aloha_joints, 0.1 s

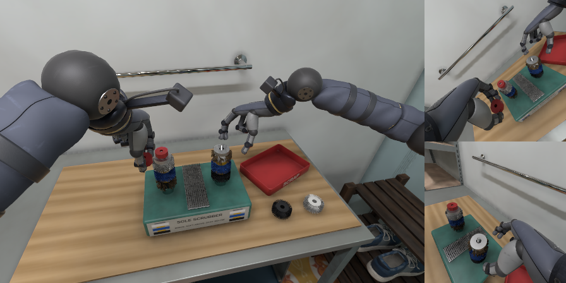R joints 81 21 -68 89 -109 66 -127, 582 68 210, -17 40 -90, 92 38 -1, 65, tips 15 7 124, 24 87 126, 6 87 125, -10 40 67, -21 39 60. L joints 116 72 -91 116 87 -77 34, 492 297 283, 0 0 -100, -98 20 0, 24, tips 14 -26 124, 24 -65 125, 7 -66 125, -10 -43 56, -22 -42 51. Torso joints 626. Base. Camera 131 268 576, 77 -23 -60, -29 -96 0
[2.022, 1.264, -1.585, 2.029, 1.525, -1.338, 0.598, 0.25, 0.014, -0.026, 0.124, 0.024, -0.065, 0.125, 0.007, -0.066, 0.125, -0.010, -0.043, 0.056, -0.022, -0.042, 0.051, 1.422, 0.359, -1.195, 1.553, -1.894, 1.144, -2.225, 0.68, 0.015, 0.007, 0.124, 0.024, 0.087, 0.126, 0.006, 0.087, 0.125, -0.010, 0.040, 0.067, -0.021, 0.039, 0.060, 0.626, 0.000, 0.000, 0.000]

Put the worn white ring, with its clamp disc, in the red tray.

[2.022, 1.266, -1.584, 2.031, 1.525, -1.340, 0.595, 0.10, 0.015, -0.040, 0.121, 0.023, -0.059, 0.124, 0.006, -0.060, 0.123, -0.010, -0.044, 0.056, -0.022, -0.042, 0.051, 1.410, 0.296, -1.224, 1.543, -1.948, 1.118, -2.174, 0.68, 0.015, 0.007, 0.124, 0.024, 0.087, 0.126, 0.006, 0.087, 0.125, -0.010, 0.040, 0.067, -0.021, 0.039, 0.060, 0.626, 0.000, 0.000, 0.000]
